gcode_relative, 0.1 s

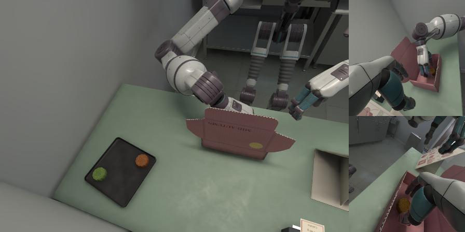R 649 -133 927, -1 0 -100, 0 100 0, 64, tips 22 15 154, 30 100 154, 6 100 155. L 632 60 1091, 9 -10 -99, -70 70 -13, 70, tips 21 -13 153, 30 -103 154, 6 -103 154. Base. Camera 1103 -133 1654, -49 -30 -82, -33 93 -14

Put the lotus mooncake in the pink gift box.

T1 G91 G1 X0.3 Y0.8 Z23.0 A0.0 B0.0 C0.0 S64.9
T2 G91 G1 X0.0 Y0.0 Z0.0 A0.0 B0.0 C0.0 S70.1
